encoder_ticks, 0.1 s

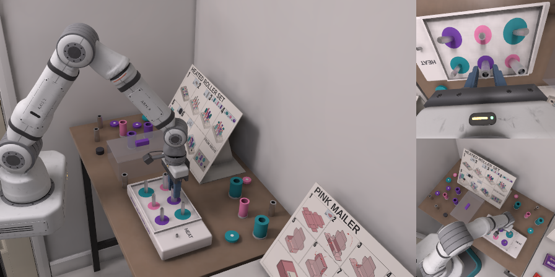R joints 10 26 115 0 39 -24, 522 -82 88, -1 0 -100, -26 97 0, 32. Torso joints 524. Base. Camera 349 -1252 1085, 19 81 -56, 98 -19 5
2162,2344,3360,2044,2492,1769,32,524,0,0,2048

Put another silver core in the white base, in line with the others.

2152,2291,3352,2044,2553,1773,37,524,0,0,2048
